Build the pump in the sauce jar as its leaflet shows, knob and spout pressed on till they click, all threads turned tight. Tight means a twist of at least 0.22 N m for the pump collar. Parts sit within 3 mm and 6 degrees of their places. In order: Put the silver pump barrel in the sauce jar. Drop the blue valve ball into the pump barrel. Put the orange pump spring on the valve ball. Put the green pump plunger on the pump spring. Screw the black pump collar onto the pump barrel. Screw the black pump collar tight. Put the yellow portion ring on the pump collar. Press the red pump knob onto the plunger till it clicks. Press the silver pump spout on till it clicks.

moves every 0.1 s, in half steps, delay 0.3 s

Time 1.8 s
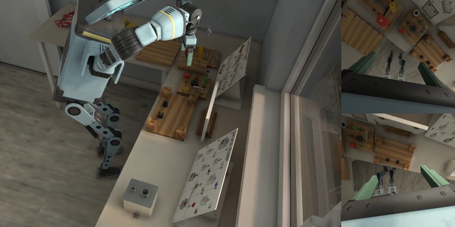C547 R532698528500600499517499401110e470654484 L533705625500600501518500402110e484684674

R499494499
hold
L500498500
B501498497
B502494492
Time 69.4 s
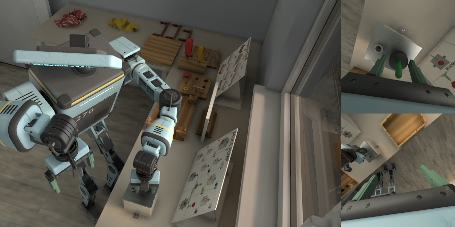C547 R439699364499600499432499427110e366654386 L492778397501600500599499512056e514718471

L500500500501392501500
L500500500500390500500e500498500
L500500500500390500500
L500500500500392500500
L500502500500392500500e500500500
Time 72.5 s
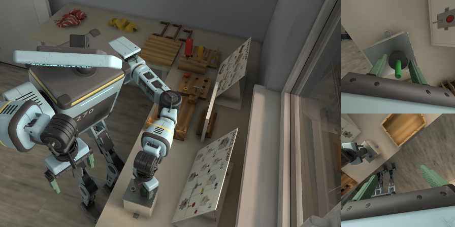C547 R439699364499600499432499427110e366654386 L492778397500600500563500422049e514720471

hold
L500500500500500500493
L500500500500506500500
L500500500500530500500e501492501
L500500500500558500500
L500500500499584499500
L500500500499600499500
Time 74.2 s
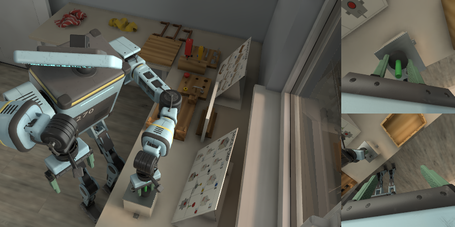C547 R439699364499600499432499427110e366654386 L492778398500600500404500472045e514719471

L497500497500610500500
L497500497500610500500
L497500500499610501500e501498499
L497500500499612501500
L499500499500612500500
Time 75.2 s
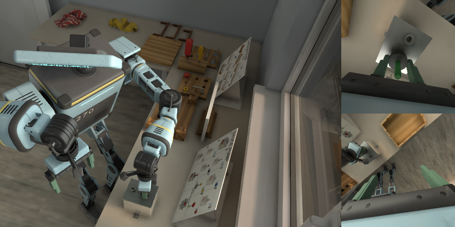C547 R439699364499600499432499427110e366654386 L492779397500600500525500597045e514718471

L499500499500610500500
L499500499500606500500e499498501
L499500499500586500500
L499500499500562500500
L499500499500534500500
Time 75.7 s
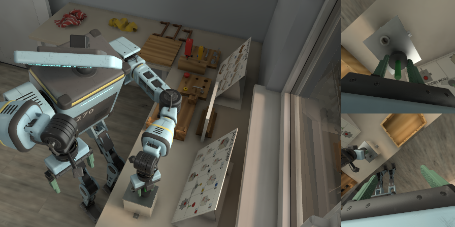C547 R439699364499600499432499427110e366654386 L492779397500600500596500528045e514718471

hold
hold
L499500499500500500511
hold
hold
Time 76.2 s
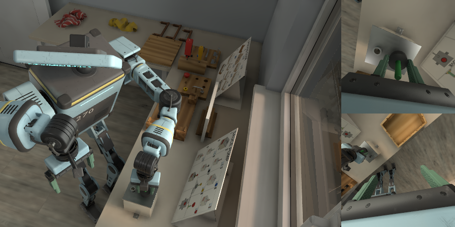C547 R439699364499600499432499427110e366654386 L492779397500600501599500489045e514718471

hold
L500500500500494500500
L500500500500470500500
L500500500500442500500
L500500500500416500500e501496501
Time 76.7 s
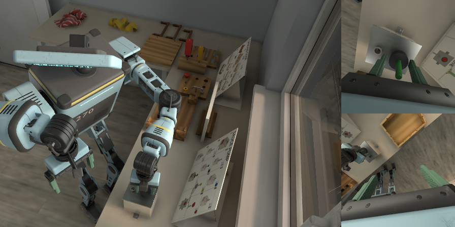C547 R439699364499600499432499427110e366654386 L492779397500600500599500489056e514718471

L501500501500398500500
L501500501500392500500
L500500500500392500500e500498500
L500500500500392500500
L500500500500390500500
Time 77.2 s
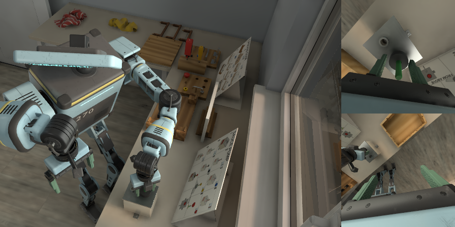C547 R439699364499600499432499427110e366654386 L492779397500600500576500565056e514719471

L500500500500390500500e500500500
L500500500500390500500
L500500500500390500500
L500500500500390500500e500500500
L500500500500390500500
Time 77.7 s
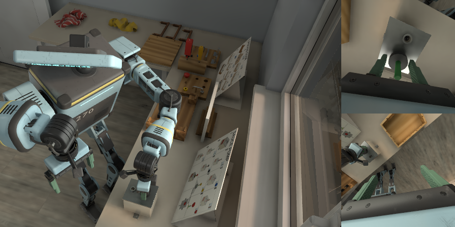C547 R439699364499600499432499427110e366653386 L492779397500600500493500600056e514719471

L500500500501390501500
L500500500501390501500e500498500
L500500500500392500500
L500500500500390500500
L500500500500390500500e500500500
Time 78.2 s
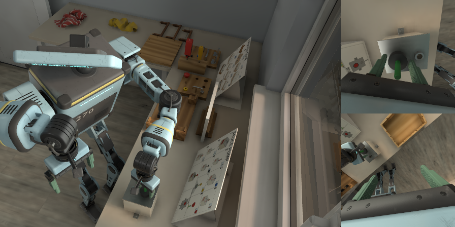C547 R439699364499600499432499427110e366654386 L492779397500600500406500533056e514719471

L500500500500390500500
L500500500500392500500
L500502500500390500500e500500503
L500500500500390500500
L500498500500390500500
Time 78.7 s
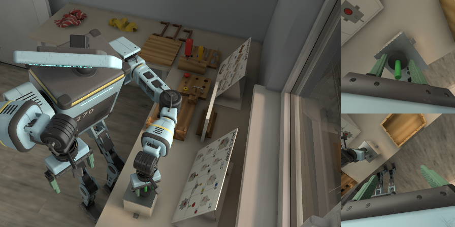C547 R439699364499600499432499427110e366654386 L492779397500600500424500435056e514720471

L499502501499390501500e503502500
L500500500499390501500
L500500500500396500500
L500500500500414500500
L500500500500438500500e500498500
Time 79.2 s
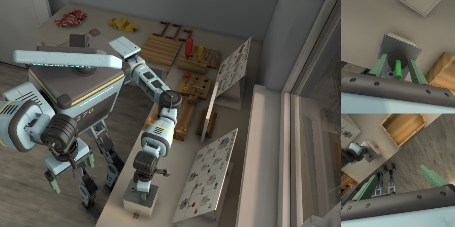C547 R439699364499600499432499427110e366654386 L492779397500600500518500402056e514720471

L500500500500466500500
hold
L500500500
hold
L500500500500500500460
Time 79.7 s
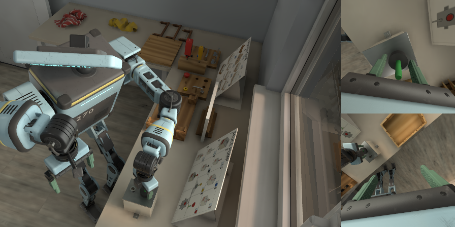C547 R439699364499600499432499427110e366654386 L492779397500600500563500422056e514720471

L500500500500500500460
L500500500500500500460
L500500500500500500490
L500500500500500500490
L500500500500500500490
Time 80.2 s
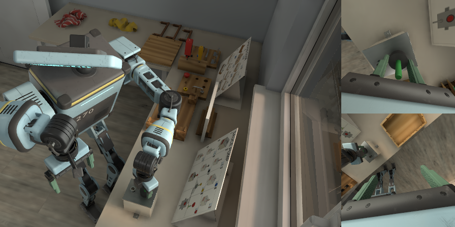C547 R439699364499600499432499427110e366654386 L492779397500600500563500422046e514720471

L500500500500506500500
L500500500500530500500
L500500500500558500500
L500500500500586500500
L500500500500606500500e500494500
L500500500500614500500
L500500500500616500500
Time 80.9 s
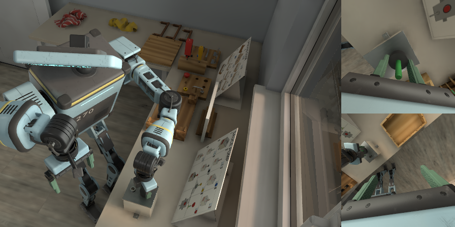C547 R439699364499600499432499427110e366654386 L492779397500600500535500406046e514721471

L500500500500616500500e500496500
L500500500500616500500
L500500497500616500500
L500500497500616500500e499496499
L500500497499616499500
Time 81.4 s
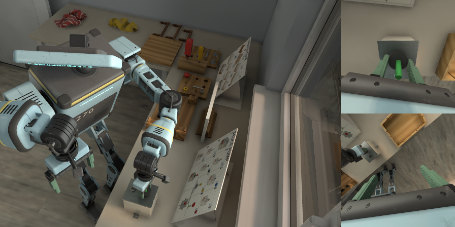C547 R439699364499600499432499427110e366653386 L492779398500600500434500425046e514720471

L499500499499616499500
L499500499499616499500e499496499
L497500497499616499500
L497500497499616499500
L497500497499616499500e501496501
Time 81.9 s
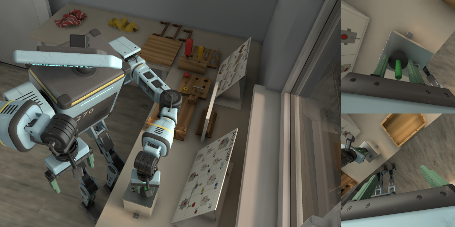C547 R439699364499600499432499427110e366653386 L492779398500600500403500526046e514719471

L497500497499616499500
L496500498497618500500
L496500498499616501500e501496501
L496500498499616501500
L497500500499618501500
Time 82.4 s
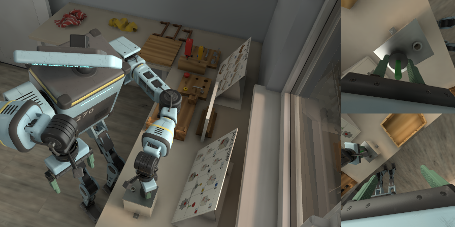C547 R439699364499600499432499427110e366654386 L492779397500600501480499598046e514719471

L497500500499612501500e501498501
L497500500499590501500
L497500500499566501500
L497500500499548501500
L497500500499536501500
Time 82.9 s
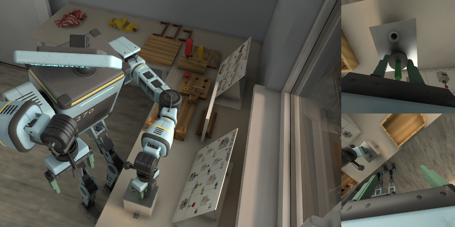C547 R439699364499600499432499427110e366653386 L492779397500600501576499565046e514718471

L499500501499528501500
L499500501500524500500
hold
hold
L499500499500504500511
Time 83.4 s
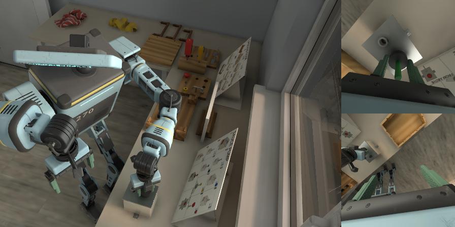C547 R439699364499600499432499427110e366653386 L492779397500600500595500532046e514719471

hold
L500500500500504500500
hold
hold
hold
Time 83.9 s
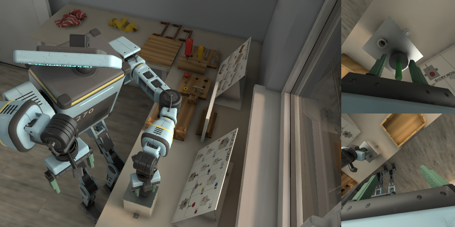C547 R439699364499600499432499427110e366653386 L492779397500600500596500530057e514719471

hold
L500476500500484500500
L501448504500468500500
L505414512500458500500e512448511
L511396522500454500500e519438518
L520404538500450500500e531446532
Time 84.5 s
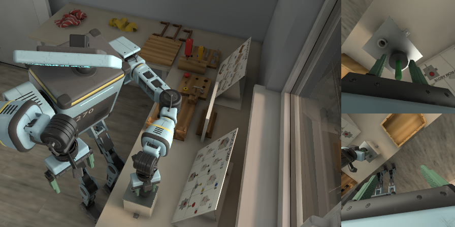C547 R439699364499600499432499427110e366653386 L492776397500600500593500537057e515716471

L531432556501446501500e543464545
L539466575501442501500e557478567
L547496592500440500500
L552514607501436501500
L557518615501432501500
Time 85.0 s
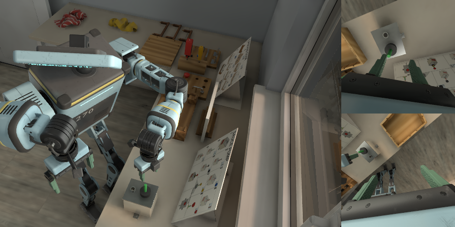C547 R439699364499600499432499427110e366654386 L497753408500600500565500576057e525704483

L555518620501430501500e555506620
L552516622501428501486e545504626
L551516624501426501500e533508628
L549518625501424501500e521508629
L546518625503422500500
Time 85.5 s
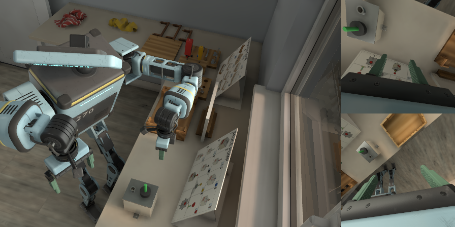C547 R439699364499600499432499427110e366654386 L512756438500600499507501600057e541706514

L545518626501422499500
L542520626501422501500
L540518627501420501500
L538516627500420500500
L535516627500422500500
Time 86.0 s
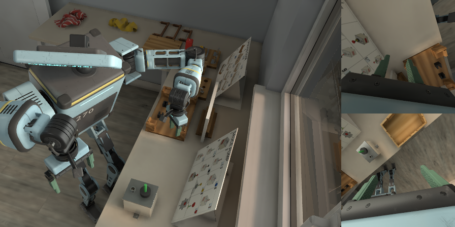C547 R439699364499600499432499427110e366654386 L525761473500600500438501579043e543709552

L532516627501424501500
L530516628501424501500
L528516628503426500500
L526518629503428500500e402512597
L522520627500430500500e396516587
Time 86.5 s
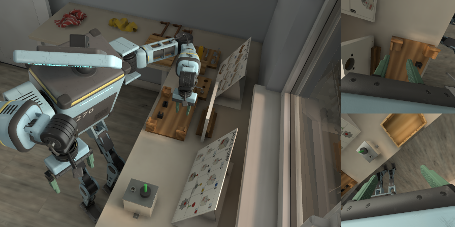C547 R439699364499600499432499427110e366654386 L535765508500600499401500515043e526713589

L521522629500432500500e394514573
L518526629500436500500e399508555
L515532628501438501500e404508545
L514532627501440499500e409506536
L511536624501444499500e423500525
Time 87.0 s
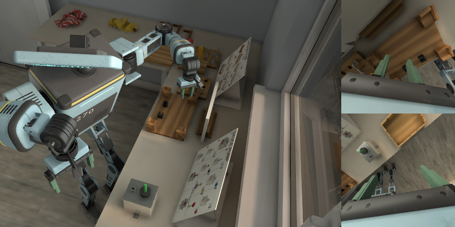C547 R439699364500600499432499427110e366654386 L541771544500600499414499449043e497717611

L507544617501450501500e440504516
L508544605500454500500e451504511
L503546585501458499500e467508505
L501542561501464499500e479508503
L501534537500480500500
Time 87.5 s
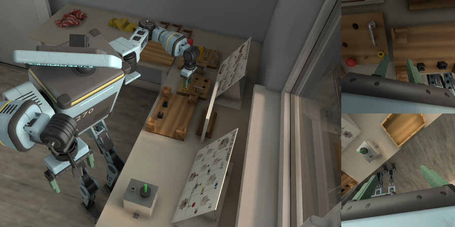C547 R439699364499600499432499427110e366654386 L544781578499600500452499412043e477718617

L502526517500494500500
L501514504
L500504500
hold
hold
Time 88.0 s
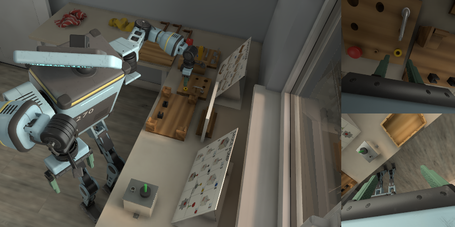C547 R439699364499600499432499427110e366654386 L545791590500600500472500404043e474719618

L500518500
L501536499
L501546499e509514498
L500546500
L500536500
L500524500
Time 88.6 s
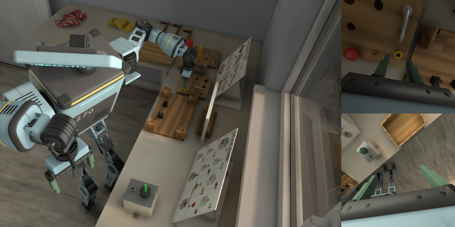C547 R439699364499600499432499427110e366654386 L545798590500600500472500404043e476721617

L500512500
L500504500
hold
L500500500500500500476
hold
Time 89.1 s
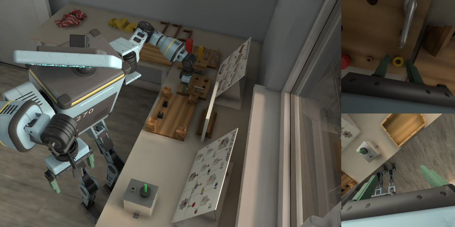C547 R439699364499600499432499427110e366654386 L545804590500600500472500404043e477722617

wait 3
L500500500500500500492
hold
hold
L500476497
L500450494
L499426477e491490502
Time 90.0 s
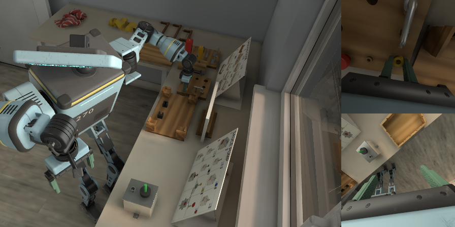C547 R439699364499600499432499427110e366654386 L545804590500600500472500404024e477722617

L498408456e500492500
L497406433e514490498
L495416413e530492495
L495434398e553492488
L493452386e569494482
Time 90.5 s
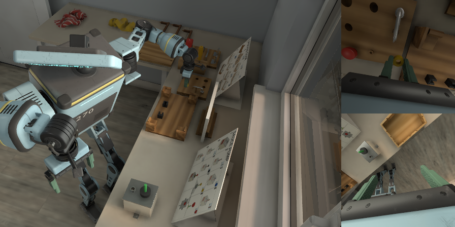C547 R439699364499600499432499427110e366653386 L545785583500600500472500404024e477719617

L490466378e581494474
L488478375e590496463
L486482376e595494453
L482484377
L481482376
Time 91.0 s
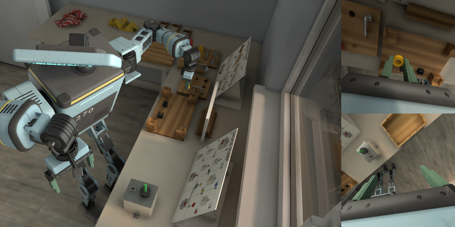C547 R439699364499600499432499427110e366653386 L542770549500600500472500404024e496717611

L479486377
L476486377
L475484378e590482396
L472484378e579478390
L472482378e570480380
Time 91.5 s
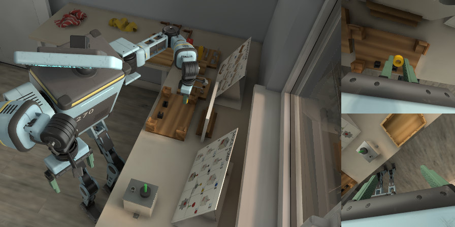C547 R439699364499600499432499427110e366654386 L537766518500600500472500404024e524714591

L468486379e557480372
L465484379
L463482380
L460486383
L459484381e508480370
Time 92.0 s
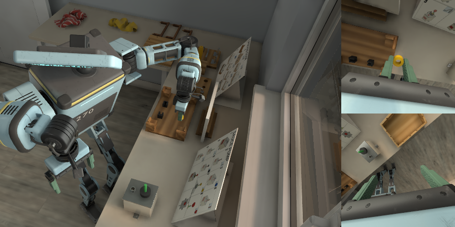C547 R439699364499600499432499427110e366653386 L529762484500600500472501404024e542708557

L458486380
L456488381
L453488384
L452490385
L449494385e456490384
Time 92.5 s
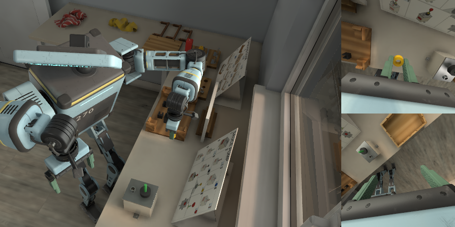C547 R439699364499600499432499427110e366653386 L517758451500600500472500404024e543705520

L446498385e446492388
L447500386e437498393
L450502395e434502404
L453510408e433508415
L462516424e440510435
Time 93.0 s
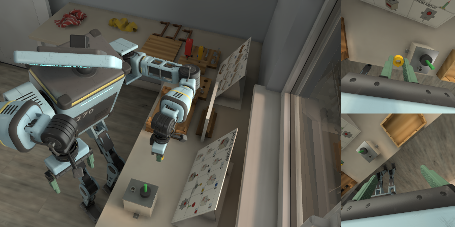C547 R439699364499600499432499427110e366653386 L503756419500600501472501404024e529703488

L472520444
L485524468
L495522486
L500512494
hold
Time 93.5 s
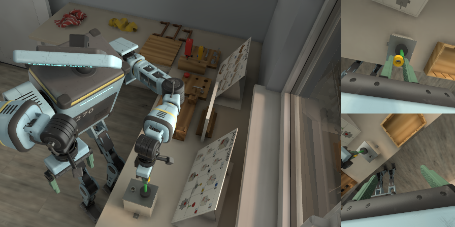C547 R439699364499600499432499427110e366653386 L492760398500600500472500404024e514706472

hold
L500502500
L500504500
L500510500
L501514501
L501524501
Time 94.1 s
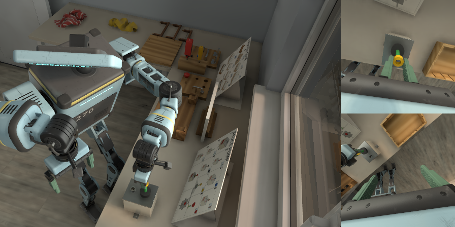C547 R439699364499600499432499427110e366653386 L492762397500600500472500404024e514707471

L500534500
L499542501
L500542500
L500534500
L500524500
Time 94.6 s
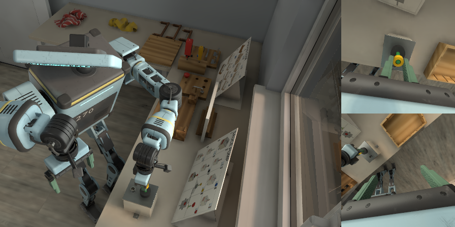C547 R439699364499600499432499427110e366653386 L492770397500600500472500404024e514711471

L500512500
hold
L500500500
hold
L500500500501500501516
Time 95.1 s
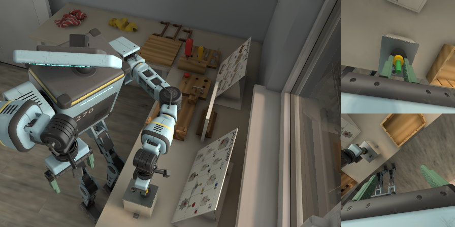C547 R439699364499600499432499427110e366653386 L492776397500600500472500404024e514715471

hold
L500500500500500500500
hold
hold
hold
L500476500e501480501
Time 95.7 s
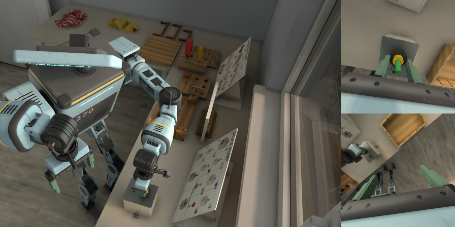C547 R439699364499600499432499427110e366653386 L492776397500600500472500404040e514715471

L501448501
L504414507
L505392514
L513390526e516438524
L518404538
L527436551
